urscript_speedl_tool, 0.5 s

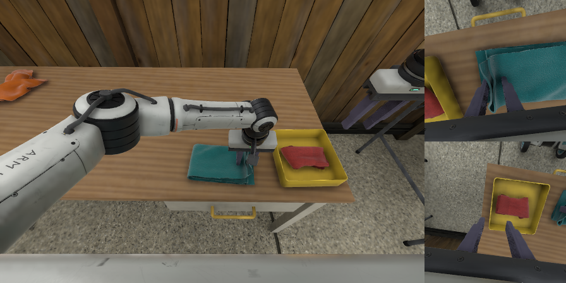R 409 387 338, 0 99 10, -100 0 0, 50. L 113 560 314, 1 100 10, -100 0 4, 30. Base. Head 0 55. Camera 1351, 0 81 58, 100 0 0

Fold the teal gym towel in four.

speedl(in_tool([0.000, 0.000, 0.000, 0.00, 0.00, 0.00]), a=5) # right
rq_move(156) # right
speedl(in_tool([0.000, -0.037, 0.000, 0.15, 0.00, -0.02]), a=5) # left
rq_move(195) # left
set_base([0.000, 0.000, 0.000])
set_head([0.00, 0.00])
